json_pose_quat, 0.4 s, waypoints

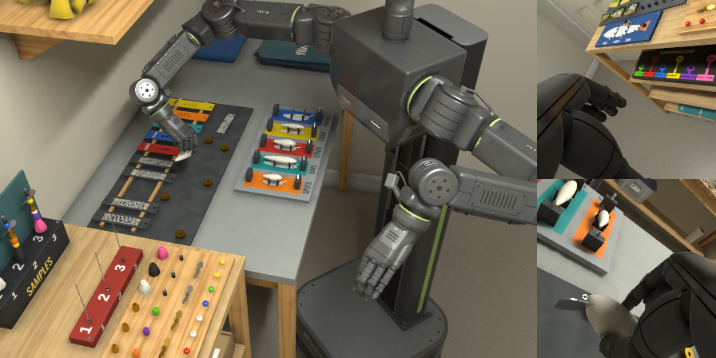R 453 -327 933, -3 2 -100, -52 85 3, 17, tips 14 18 104, 12 57 105, 5 37 52, -8 36 47, -18 35 43. L 381 389 1111, 0 0 -100, -99 -17 0, 81, tips 13 10 103, 18 -89 104, 3 -90 105, -11 -90 102, -24 -88 86. Base. Camera 882 887 1963, -36 -65 -67, -86 51 -2
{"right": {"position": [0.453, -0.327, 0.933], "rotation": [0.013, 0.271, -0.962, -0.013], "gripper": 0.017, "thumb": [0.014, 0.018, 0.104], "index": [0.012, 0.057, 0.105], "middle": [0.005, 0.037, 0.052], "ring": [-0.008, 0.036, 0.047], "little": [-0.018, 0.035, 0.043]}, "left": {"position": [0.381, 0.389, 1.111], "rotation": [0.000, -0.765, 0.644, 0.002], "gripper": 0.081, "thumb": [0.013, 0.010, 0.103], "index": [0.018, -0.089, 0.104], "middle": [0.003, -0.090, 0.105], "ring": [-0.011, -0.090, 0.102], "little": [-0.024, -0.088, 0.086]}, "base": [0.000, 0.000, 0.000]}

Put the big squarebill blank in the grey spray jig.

{"right": {"position": [0.392, -0.338, 0.933], "rotation": [0.013, 0.207, -0.978, -0.013], "gripper": 0.001, "thumb": [0.014, 0.030, 0.102], "index": [0.014, 0.045, 0.102], "ring": [-0.008, 0.036, 0.046]}}
